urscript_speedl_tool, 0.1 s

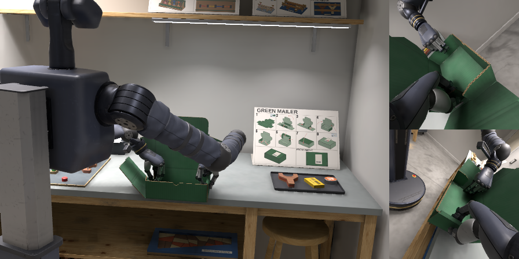R 71 607 1578, 2 100 2, -98 1 17, 4, tips 16 38 123, 23 56 123, 5 57 121, -10 44 54, -22 42 51. L -144 620 1646, 1 100 9, -99 0 11, 0, tips 17 -39 124, 24 -52 126, 6 -49 124, -10 -43 56, -22 -42 51. Base. Camera 1504, 1 23 97, 100 -3 0

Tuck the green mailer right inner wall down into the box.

speedl(in_tool([0.006, 0.005, 0.023, 0.18, 0.00, -0.01]), a=5) # right
rq_move(255) # right
set_thumb([-0.008, -0.040, 0.030]) # right
set_index([0.001, 0.021, 0.011]) # right
set_middle([0.010, 0.011, 0.011]) # right
set_ring([0.000, 0.000, 0.000]) # right
set_little([0.000, 0.000, 0.000]) # right
speedl(in_tool([0.000, 0.000, 0.000, 0.00, 0.00, 0.00]), a=5) # left
rq_move(255) # left
set_thumb([0.000, 0.000, 0.000]) # left
set_index([0.000, 0.000, 0.000]) # left
set_middle([0.000, 0.000, 0.000]) # left
set_ring([0.000, 0.000, 0.000]) # left
set_little([0.000, 0.000, 0.000]) # left
set_base([0.000, 0.000, 0.00])
